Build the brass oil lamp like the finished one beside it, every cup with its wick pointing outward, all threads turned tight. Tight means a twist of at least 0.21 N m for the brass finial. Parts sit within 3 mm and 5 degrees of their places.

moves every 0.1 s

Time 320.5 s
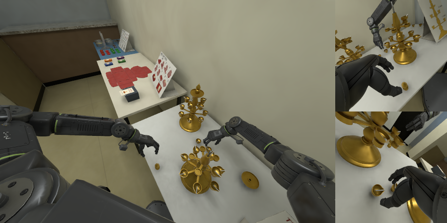C546 R572660335499600500400499497050t513508605i520570605m505570605r491534556l482533550e596585271 L480636309511594467405500468050t513492605i520430605m505429605r492466555l482467550e394559296

L485512497
L495504498
hold
hold
hold
hold
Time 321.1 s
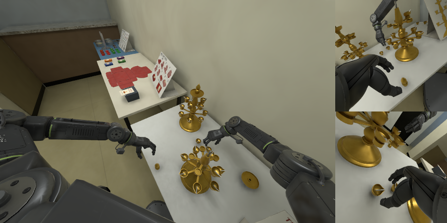C546 R572660335500600500400500497050t513508605i520570605m505570605r491534556l482533550e595585272 L478638309512594468407500464050t513492605i520430605m505429605r492466555l482467550e391559292

hold
R501499498 L502499498
L503499498
hold
hold
hold
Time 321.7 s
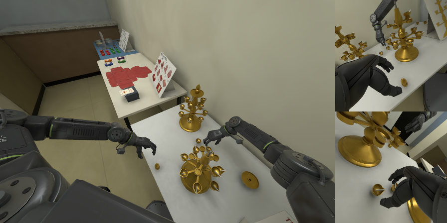C546 R572660335500600500400500497050t513508605i520570605m505570605r491534556l482533550e595585272 L478638309512594468407500464050t513492605i520430605m505429605r492466555l482467550e391559293

R498506494
R496515491
R496523490
R496527491
R497526493
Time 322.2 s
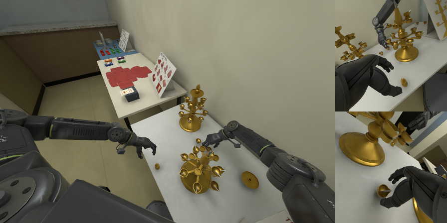C546 R571667332500600499400500497050t513508605i520570605m505570605r491534556l482533550e593588271 L478638309512594468407500464050t513492605i520430605m505429605r492466555l482467550e391559293

R498522496
R499514497
hold
R500502498
hold
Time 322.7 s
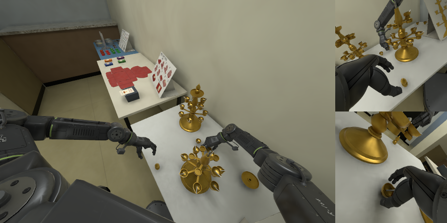C546 R571672332500600500400500497050t513508605i520570605m505570605r491534556l482533550e589591272 L478638309512594468407500464050t513492605i520430605m505429605r492466555l482467550e391559293

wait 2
Rt500504500i500495500m500495500
hold
Rt500504500i500495500m500495500
Rt500504500i500495500m500495500
Rt500504500i500495500m500495500
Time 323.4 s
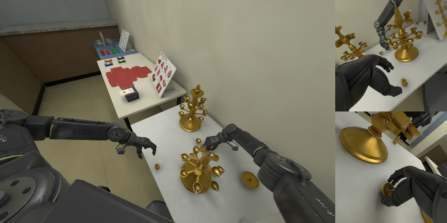C546 R571672332500600500400500497039t513512605i520564605m505564605r491534556l482533550e589591272 L478638309512594468407500464050t513492605i520430605m505429605r492466555l482467550e391559293

Rt500504500i500494500m500495500
Rt500505500i500494500m500495500
Rt500505500i500494500m500495500
Rt500502499i499499499m500499499
Rt500507499i499497499m500498499r500500499l500500499
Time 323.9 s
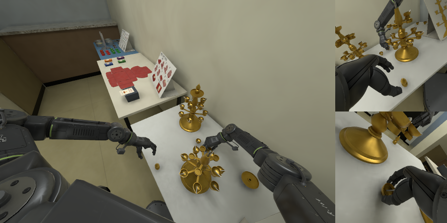C546 R571672332500600500400500497031t513515605i521558606m505559606r491534556l482533550e589591272 L478638309512594468407500464050t513492605i520430605m505429605r492466555l482467550e391559293

Rt501513497i499496498m500496498r500500497l501500498
Ri499494499
R500496499t501513497m500493498l501500498
R500490499i499493499r500500498l500500498e509493500
R497481502t500512498r500500498e513488500
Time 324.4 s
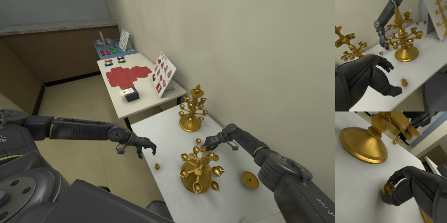C546 R571671332500600500400500497030t513517604i520559605m505560605r491534553l482533547e590591272 L478638309512594468407500464050t513492605i520430605m505429605r492466555l482467550e391559293

R493471508501499500500r500500498l500500498e511483504
R484461515501498500500
R473455520501496499500r500500498l501501498
R464450519501494499500
R458448514502493498500
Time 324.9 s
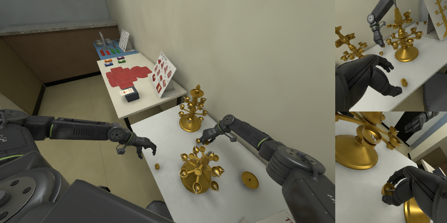C546 R563657338501600501400501493030t512516604i520558605m505559605r492534550l483534545e592583275 L478638309512594468407500464050t513492605i520430605m505429605r492466555l482467550e391559293

R455446506502493498500t501513498r500501498l500500499
R455445497502492499500e507471508
R457445488502491499500
R458446480502489499500
R461448472501488500500
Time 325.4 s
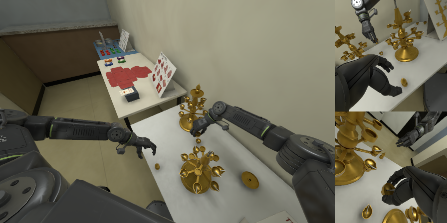C546 R546635338504600504402505481030t512516605i520558605m505559605r492535548l482534544e596571278 L478638309512594468407500464050t513492605i520430605m505429605r492466555l482467550e391559293

R463449466501486500500
R467451460500485501500e509476500
R471453455499483501500e508475500
R475458449497481501500e508473499
R480463443496479501500e509473497
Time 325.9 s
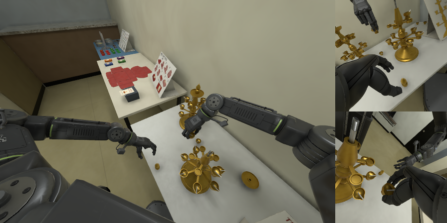C546 R532616323503600506408505461030t513516605i520558605m505559605r492535548l482534544e600561277 L478638309512594468407500464050t513492605i520430605m505429605r492466555l482467550e391559293

R487473442495480502500e509475496
R494486445494482502500e507480496
R499497457495486501500e506489496
Re503496498
R501501487498496501500
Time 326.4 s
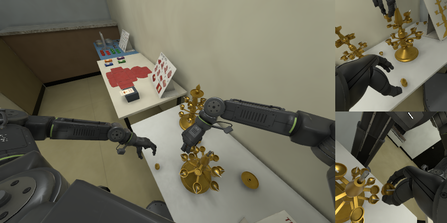C546 R528610304501600501419501441030t513516605i520558605m505559605r492535548l482534544e603554276 L478638309512594468407500464050t513492605i520430605m505429605r492466555l482467550e392559293

hold
hold
hold
R504506495499502499500
R506512492498503498500
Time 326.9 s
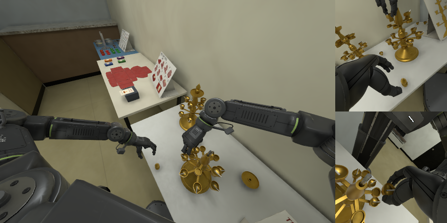C546 R529610302501600499419500441030t512516605i520558605m505559605r492535548l482534544e604553275 L478638309512594468407500464050t513492605i520430605m505429605r492466555l482467550e391559293

R507516491498503497500t502513497r500501499l500501499
R505516493
R503513495
R501510497
R501508498
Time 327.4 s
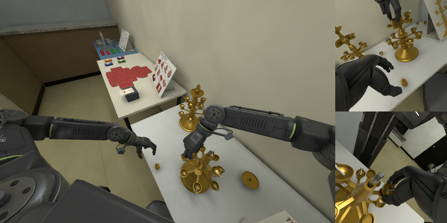C546 R530616300503600498418501443030t513516604i520558605m505559605r492535547l482535543e605556274 L478638309512594468407500464050t513492605i520430605m505429605r492466555l482467550e391559293

R501507499e500501500
hold
hold
hold
hold
Rt500506499i500497499m500497499
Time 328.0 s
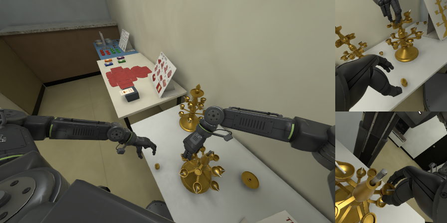C546 R531618300503600498418501443030t513516604i520558605m505559605r492535547l482535543e604556274 L478638309512594468407500464050t513492605i520430605m505429605r492466555l482467550e391559293

Rt499500500i500499500m500499500
Rt500499500i500501500m500501500
Rt500499500i500502500m500502500
Rt500499500i500503500m500503500
Rt500498500i500503500m500503500
Rt500492500i500510500m500509500r500500502l500500502
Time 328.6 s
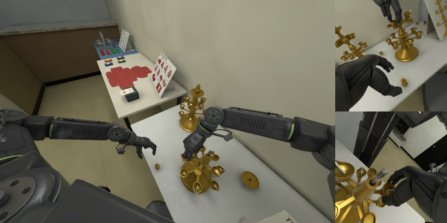C546 R531618300503600498418501443036t513513604i520561605m505562605r492535547l482535543e604556274 L478638309512594468407500464050t513492605i520430605m505429605r492466555l482467550e391559293

Rt500493500r500499503l500499503
Rt500496500r500497504l500498505
Rr500499505
Rm500501500l500500503
Rr500501503l501500501
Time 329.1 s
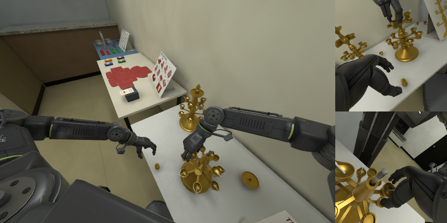C546 R531618300503600498418501443050t513508604i520570605m505570605r492534553l482533548e604556274 L478638309512594468407500464050t513492605i520430605m505429605r492466555l482467550e391559293

Rr500500502l501500501
Rl500500501
R500499498l500500501
R500497498l500500501
R500493498
R501487499
R505480504500501501500
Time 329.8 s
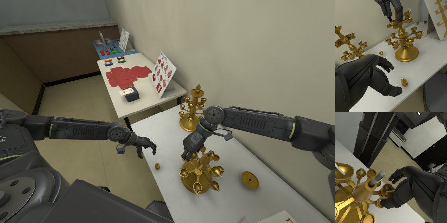C546 R530616300503600498418501443050t513508604i520570605m505570605r492534555l482533550e605556274 L478638309512594468407500464050t513492605i520430605m505429605r492466555l482467550e391559293

R512475513499503502500
R522478525498505504500e506493495
R532485539497508507500e504492497
R537497548497511509500e501499499
R538509553498513510500e497510502
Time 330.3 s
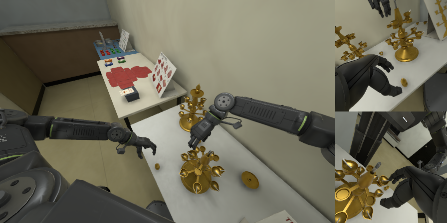C546 R539609311496600495414494449050t513508604i520570605m505570605r492534555l482533550e606553273 L478638309512594468407500464050t513492605i520430605m505429605r492466555l482467550e392559293

R536520553500514509500e492520506
R533531552501516508500e488526507
R528539548503517506500
R524547544505519505500
R520552538507520502500
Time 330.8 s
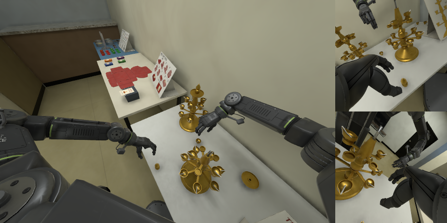C546 R551621332483599498406484469050t513508604i520570605m505570605r492534555l482533550e602563275 L478638309512594468407500464050t513492605i520430605m505429605r492466555l482467550e391559293

R516554533509521500500
R512554527510522497500
R509553521510522495500
R507551516510522493500
R505549512510522492500
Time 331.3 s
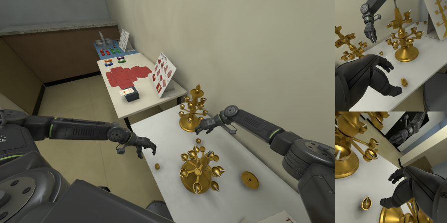C546 R556642344488598513401489496050t513508604i520570605m505570605r492534555l482533550e598575274 L478638309512594468407500464050t513492605i520430605m505429605r492466555l482467550e391559293

R504547507510521491500e502515492
R504544503509520490500
R504535500508516491500
R502522498
R500510498503505497500
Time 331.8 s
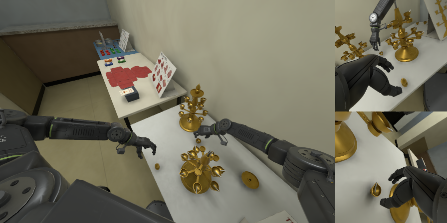C546 R558658347504597524402499520050t513508604i520570605m505570605r492534555l482533550e599579272 L478638309512594468407500464050t513492605i520430605m505429605r492466555l482467550e391559293

R500503498
hold
hold
R497513498
R495527498
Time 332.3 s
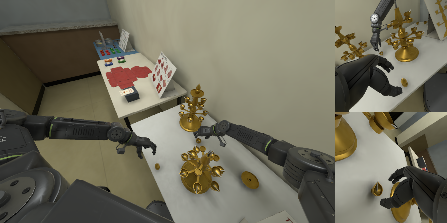C546 R558660347506597525402500522050t513508604i520570605m505570605r492534555l482533550e599580272 L478638309512594468407500464050t513492605i520430605m505429605r492466555l482467550e391559293

R494535499
R497534501
R499524501
R500513500
hold
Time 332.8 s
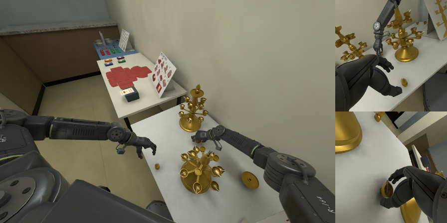C546 R557672347506597525402500521050t513508604i520570605m505570605r492534555l482533550e591589272 L478638309512594468407500464050t513492605i520430605m505429605r492466555l482467550e391559293

hold
hold
hold
Rt500505500i500495500m500495500
hold
Rt500505500i500495500m500495500
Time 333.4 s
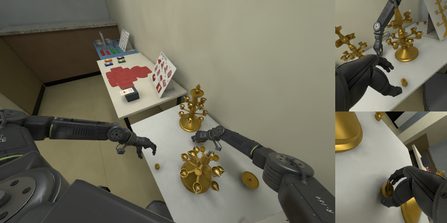C546 R557672347506597525402500522042t513511604i520566605m505566605r492534555l482533550e590589272 L478638309512594468407500464050t513492605i520430605m505429605r492466555l482467550e391559293

Rt499504500i500495500m500495500
Rt499504500i500495500m500495500
Rt500504500i500495500m500495500
Rt500504500i500494500m500495500
Rt500499500i500494500m500495500
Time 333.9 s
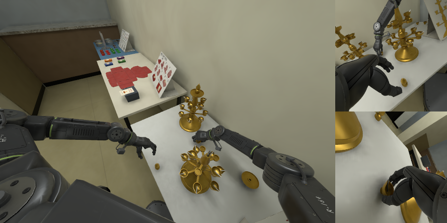C546 R557672347506597525402500522032t512515605i521560606m505560605r492534555l482533550e590589272 L478638309512594468407500464050t513492605i520430605m505429605r492466555l482467550e391559293

Rt500501500i499498500m500499500
Rt501507499i499498499m500499499
Rt501513498i499497499m500498499r500500498l500500498
Rt501515497i499495498m500496498
R500497499i499493498m500495498r500500497l501500498
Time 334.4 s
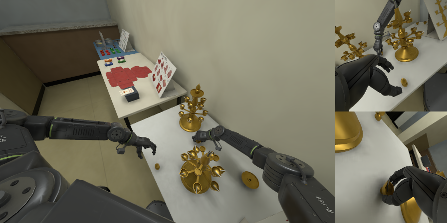C546 R557672347506597525402500522030t513517604i520560605m505559605r492534553l482533548e590589272 L478638309512594468407500464050t513492605i520430605m505429605r492466555l482467550e391559293

R500493499i499492498m500494498l501501498
R500489499r500500498
R500485499r500500498l500500498
R500485498
Rr500500498l500500498
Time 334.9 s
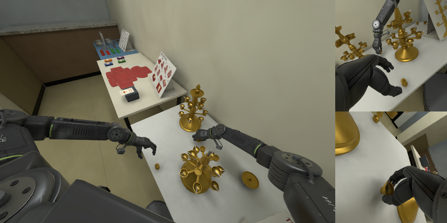C546 R557668347506597525402500522030t513517604i520559605m505559605r492534550l482533546e593587272 L478638309512594468407500464050t513492605i520430605m505429605r492466555l482467550e391559293

hold
Rr500501498l500501498
hold
hold
R500497499e498495502 L500497499
R500490499r499501499l500501499e498489502 L500491499e502490502
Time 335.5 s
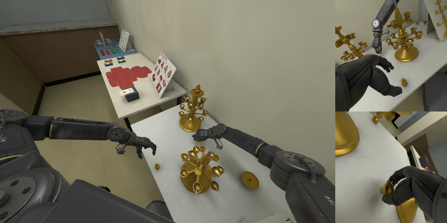C546 R557667347506597525402500522030t513517604i520559605m505559605r492534548l482534543e594586272 L478638309512594468407500464050t513492605i520430605m505429605r492466555l482467550e391559293

R500480499e499480502 L501481499e501481502
R500473499e500474501 L501473499e501475502
R501469498e501472500 L501469499500500500500e500473500
R501471499e499473500 L501472499e501473501
R501477499e496479500 L500479498e502477503
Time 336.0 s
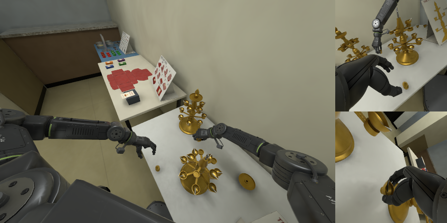C546 R557666347506597525402500522030t512517604i520559605m505559605r491535547l482535543e595586272 L478637309512594468407500464050t513492605i520430605m505429605r492466555l482467550e391560293

Re496488501
hold
L501498499
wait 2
R500499498
R500498498
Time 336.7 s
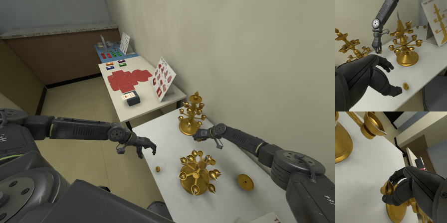C546 R557667347506597525402500522030t513517604i520559605m505559605r491535547l482535543e594585272 L478638309512594468407500464050t513492605i520430605m505429605r492466555l482467550e392559293

R499487494500499501500
R498471488500497501500
R496454479499495502500
R492444472498494502500e535457491
R488439466497493502500e533453490
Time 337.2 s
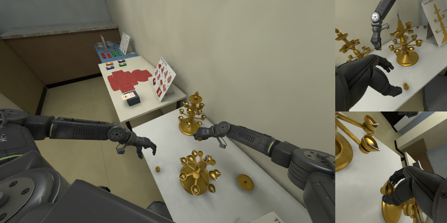C546 R555655342504597525402499518030t512517604i520559605m505559605r491535547l482535543e603577270 L478638309513594468407500464050t513492605i520430605m505429605r492466555l482467550e391559293

R485438464497492502500e528455490
R481440461497491503500e525458487
R479442459496490503500e520462488
R476444457496490503500e516464489 L500499499
R474446456496489503500e513468489
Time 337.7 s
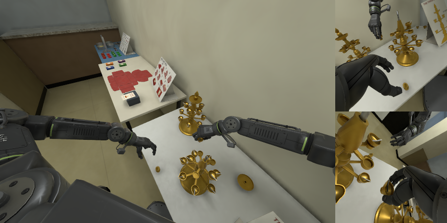C546 R548632328498598522400497506030t512517604i520559605m505559605r491535547l482535543e613559265 L478638309513594468407500464050t513492605i520430605m505429605r492466555l482467550e392559293

R471449454497489502500e510470491
R470452452497490502500e507470492
R468457449498491501500
R467461446499492501500
R466470442501493500500e499469497
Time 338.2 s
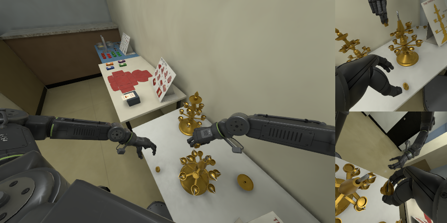C546 R535614309494598519400495493030t512517604i520559605m505559605r491535547l482535543e616547262 L478638309512594468407500464050t513492605i520430605m505429605r492466555l482467550e392559293

R468480438502495499500
R481502442503498498500
R497523449505500497500
R512537465505502497500
R521540479505502498500
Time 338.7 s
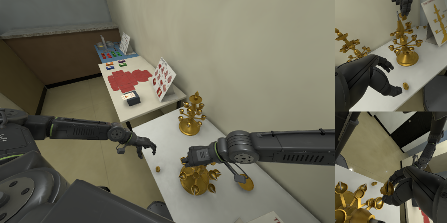C546 R530615289497597525400499491030t512517604i520559605m505559605r491535547l482535543e617539260 L478638309513594468407500464050t513492605i520430605m505429605r492466555l482467550e392559293

R519531490504502499500
hold
R505507498501500499500
hold
hold
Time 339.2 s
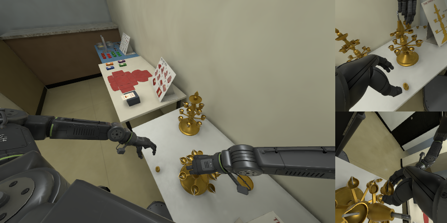C546 R534623287498596528400500492030t512517604i520559605m505559605r491535547l482535543e619545257 L478638309512594468407500464050t513492605i520430605m505429605r492466555l482467550e392559293

Rt500513498i500493499m499494499r500501499
R500501497
R501506493
R501511490
R501514491500500499500
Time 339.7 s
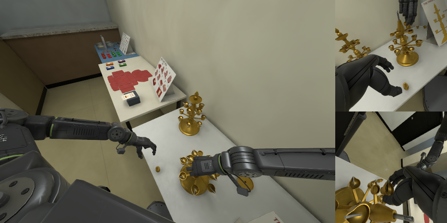C546 R534625286498596528400501492030t512516605i521559605m505559605r491536547l482535543e620547257 L478638309512594468407500464050t513492605i520430605m505429605r492466555l482467550e392559293

R500514493
R500512496
R500509497
R500508498
R500506498
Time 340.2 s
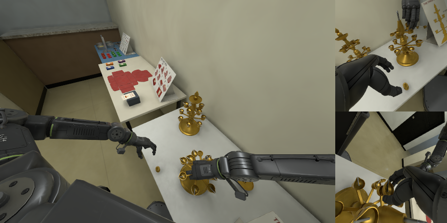C546 R534630284499596528400501492030t512516605i521559605m505559605r491536547l482535543e620552257 L478638309512594468407500464050t513492605i520430605m505429605r492466555l482467550e392559293

R500504499
hold
R500500499
Rt502513497
hold
